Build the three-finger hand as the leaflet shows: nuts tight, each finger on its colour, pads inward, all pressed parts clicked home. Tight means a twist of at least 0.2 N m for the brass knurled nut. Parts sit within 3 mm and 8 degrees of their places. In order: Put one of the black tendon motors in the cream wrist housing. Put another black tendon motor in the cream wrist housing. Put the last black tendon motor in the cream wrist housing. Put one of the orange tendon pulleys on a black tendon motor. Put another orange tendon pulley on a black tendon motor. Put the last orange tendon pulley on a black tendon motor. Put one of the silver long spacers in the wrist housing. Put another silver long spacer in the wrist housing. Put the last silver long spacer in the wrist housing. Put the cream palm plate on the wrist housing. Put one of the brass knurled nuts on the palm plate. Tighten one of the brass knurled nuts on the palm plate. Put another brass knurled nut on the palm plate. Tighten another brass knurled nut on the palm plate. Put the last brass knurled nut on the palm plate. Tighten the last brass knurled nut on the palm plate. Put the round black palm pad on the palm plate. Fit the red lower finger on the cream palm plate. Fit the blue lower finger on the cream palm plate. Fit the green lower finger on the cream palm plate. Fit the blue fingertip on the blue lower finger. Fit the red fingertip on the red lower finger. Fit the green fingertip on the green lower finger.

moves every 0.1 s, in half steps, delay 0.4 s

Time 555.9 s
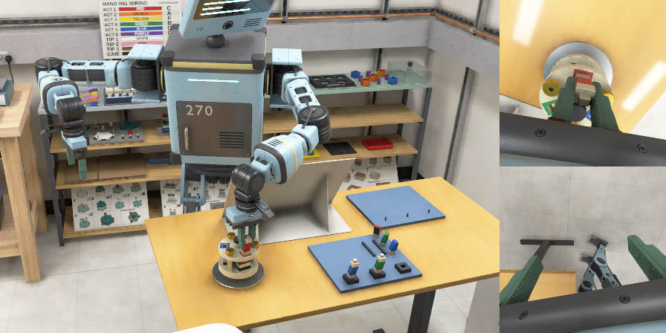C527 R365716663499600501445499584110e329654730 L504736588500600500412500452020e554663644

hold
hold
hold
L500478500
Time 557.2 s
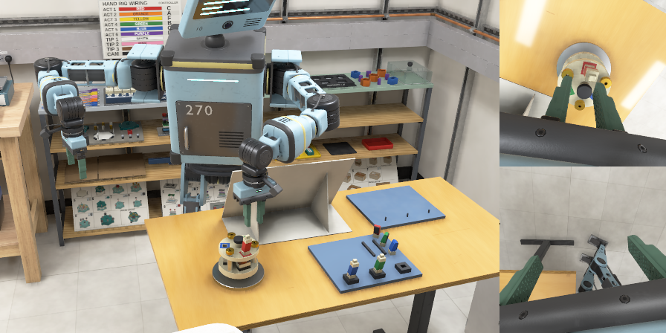C527 R365716663499600501445499584110e329654730 L517714588499600500411499455033e565652647

L615550499501506498500
L615550499500508500500
L615550499500508500500e539516528
L615548499498506499500
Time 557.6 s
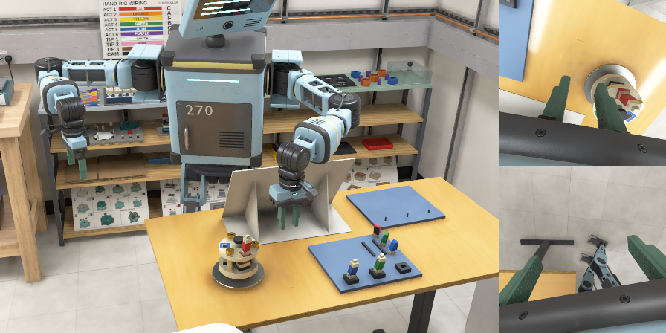C527 R365716663499600501445499584110e329654730 L543723588499600500409500460033e580655653

L610548500498506499500
L603546500500506500500
L579536499500506500500
L555524500
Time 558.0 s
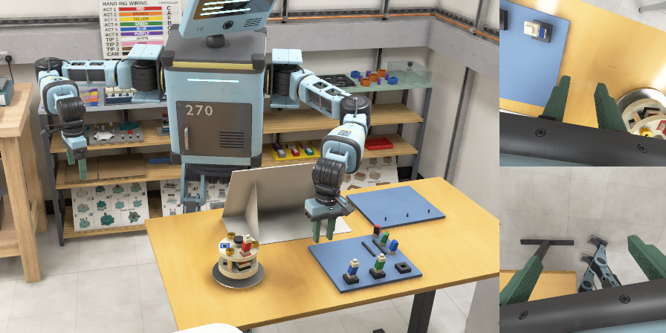C527 R365716663499600501445499584110e329654730 L568733588499600500406500465033e589660659

L526510500
L507502500
hold
hold
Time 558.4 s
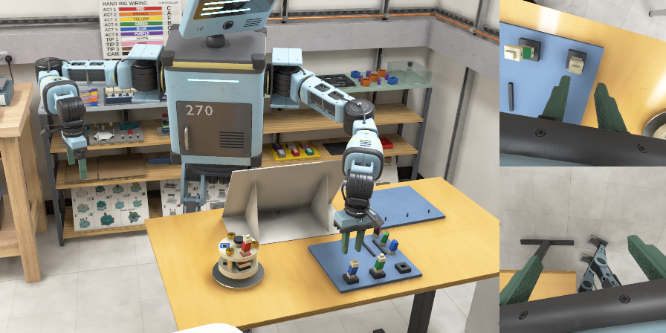C527 R365716663499600501445499584110e329654730 L583740588499600500405499468033e591664662

L497518501501500498500
L497538501499500497500
L497550501
L500550500
L500550500
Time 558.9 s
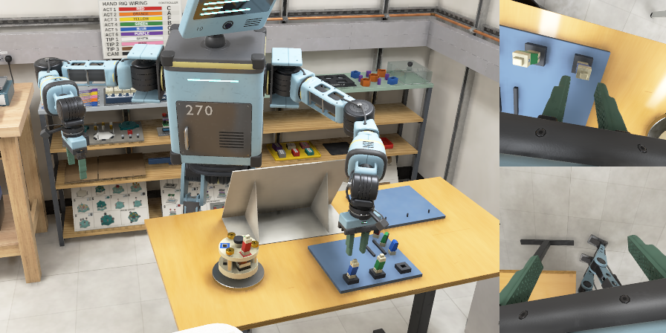C527 R365716663499600501445499584110e329654730 L583740588499600500405499468033e591665662

L500542500
L500524500
hold
hold
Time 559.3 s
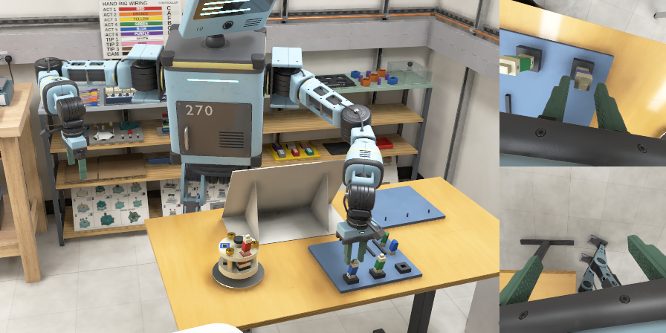C527 R365716663499600501445499584110e329654730 L583752588500600500405500468033e588670660

L500498500500500500478
hold
hold
hold
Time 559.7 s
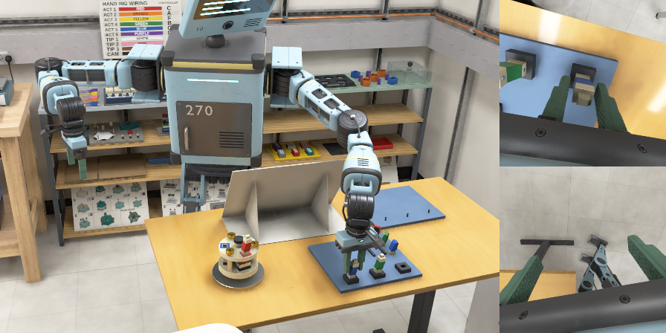C527 R365716663499600501445499584110e329654730 L583755588500600500405500468033e587672660

L500498500
L500480500
L496458499500502500500
L480436501500512500500
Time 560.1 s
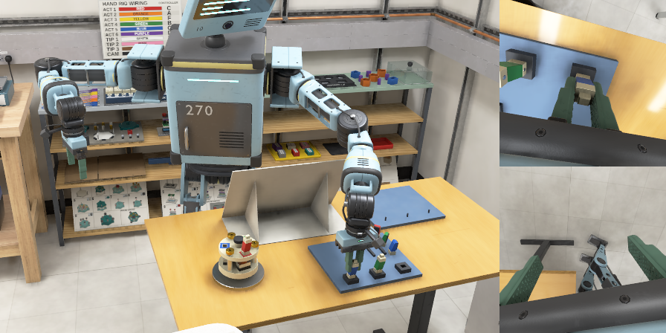C527 R365716663499600501445499584110e329654730 L583755588500600500405500468020e587672660

L458426506500524500500
L434434507500538500500
L415454509503548499500
L408464509503552499500e485476486
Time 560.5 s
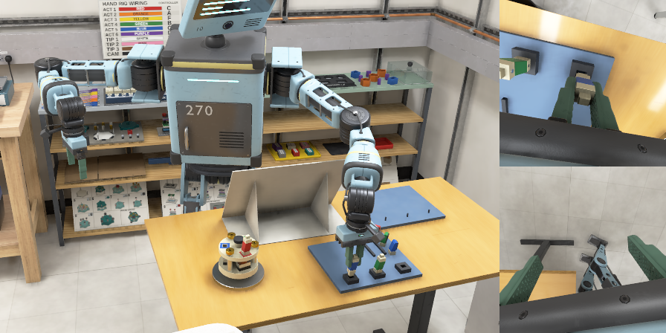C527 R365716663499600501445499584110e329654730 L580745588501600499404500474020e590668661

L408466509502552501500
L410466510501552503500
L407468511500554500500
L408466509500552500500
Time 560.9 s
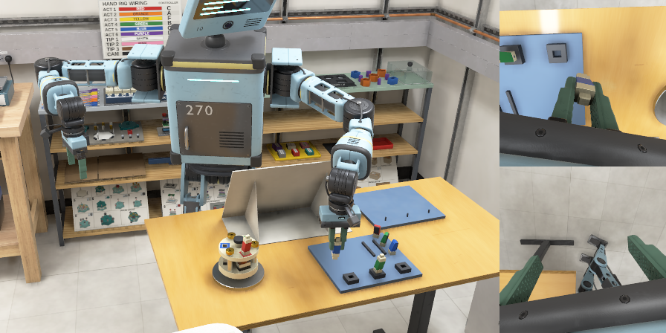C527 R365716663499600501445499584110e329654730 L562735590501600500400501509020e590661660

L408466509502552501500
L408466509502552501500
L408466509499552502500
L407468511499554502500
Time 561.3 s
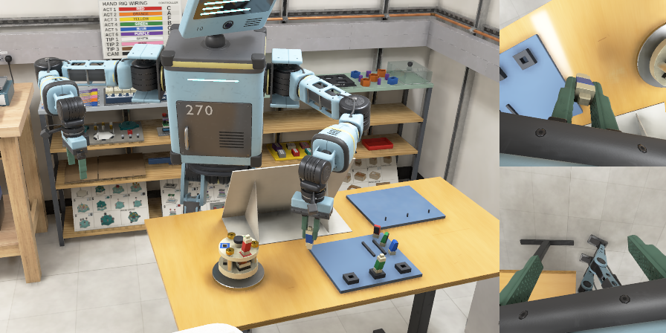C527 R365716663499600501445499584110e329654730 L544728592500600500410501543020e585658656

L410468510500552500500
L408466509500552500500e444478476
L408466509500552500500
L407466511502552501500
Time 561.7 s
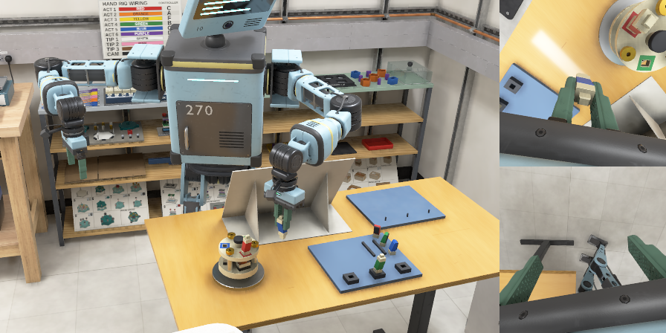C527 R365716663499600501445499584110e329654730 L522720595499600500437500578020e576655651

L409472512502552501500
L412488510499550502500
L418512509499546502500
L443556506499532502500
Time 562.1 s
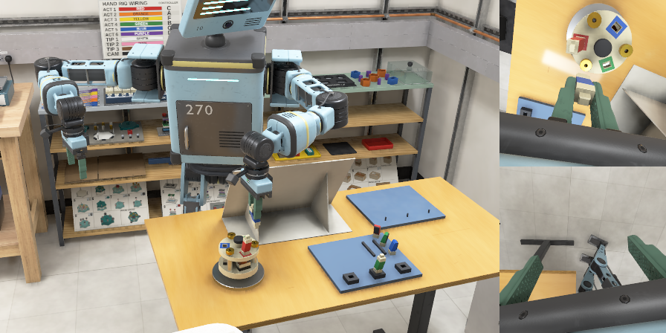C527 R365716663499600501445499584110e329654730 L504714597499600501468499595020e564651646

L470588502499516502500
L491586499500506500500
L498556499
L502526501
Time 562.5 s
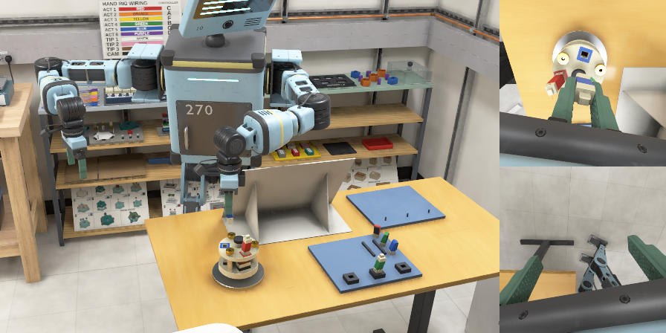C527 R365716663499600501445499584110e329654730 L488717599499600500500500600020e551654643

L502510501
hold
hold
L500500500
